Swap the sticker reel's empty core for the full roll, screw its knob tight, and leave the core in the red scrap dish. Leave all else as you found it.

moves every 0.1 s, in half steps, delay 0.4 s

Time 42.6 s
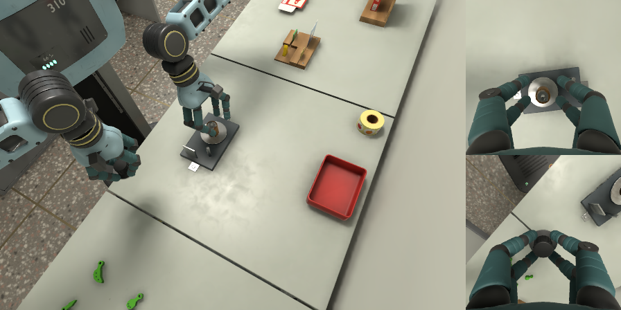C563 R432625312501600500595499532017t520484631i519518632m481515631r481484631e367575272 L477640348530593479441500419040t519528631i519472631m481472631r481528631e501579424

hold
hold
hold
hold
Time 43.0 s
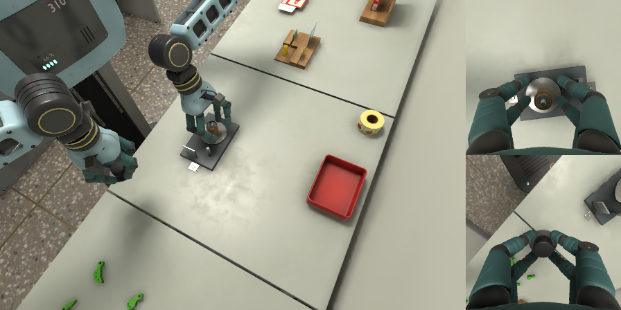C563 R430625311500600500595500531017t520484631i519518632m481515631r481484631e365574271 L477647348530593478441500419040t519528631i519472631m481472631r481528631e501582423

hold
R500498503 L500498503
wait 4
Lt500495500i500505500m500505500r500495500
hold
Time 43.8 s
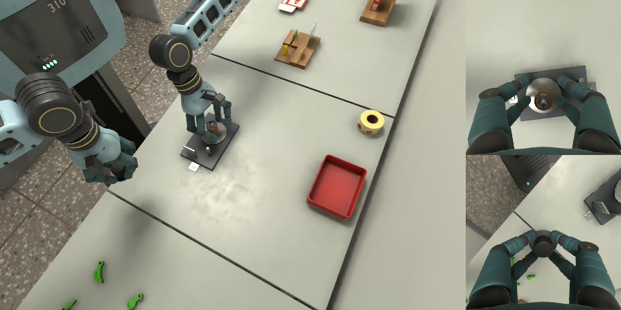C563 R431625311500600500595500532017t520484631i519518632m481515631r481484631e365574271 L477647348530593478441500419040t519528631i519472631m481472631r481528631e501582424

Lt500495500i500505500m500505500r500495500
Lt500495500i500505500m500505500r500495500
Lt500499500i500501500m500501500r500499500
Lt500496498i500507498m500507498r500493498
Lt500493498i500511497m500512497r500488497
Lt500492497i500512496m500512496r500488496
